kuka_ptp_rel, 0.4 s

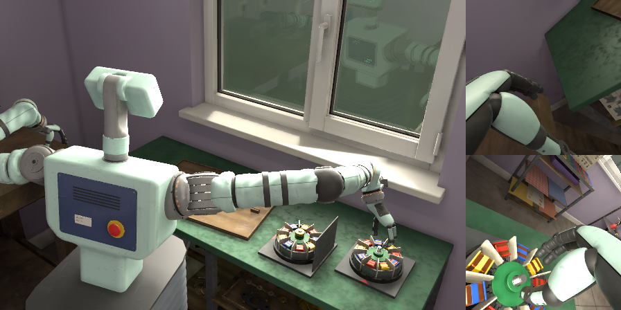R joints 66 96 -80 71 115 -111 165, 375 -687 877, 0 0 -100, -72 -69 1, 40, tips 12 13 104, 20 66 105, 5 67 105. L joints -33 75 55 128 104 -82 43, 356 457 970, 0 0 -100, -100 0 0, 81, tips 13 10 103, 18 -89 104, 3 -90 105. Torso joints 191. Base. Camera -833 -640 1782, 82 29 -49, 34 -94 1

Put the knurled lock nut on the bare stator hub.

R: PTP_REL {A1 6.62, A2 4.07, A3 2.62, A4 1.11, A5 5.53, A6 -12.91, A7 2.76}
R: GRIP(44.4)
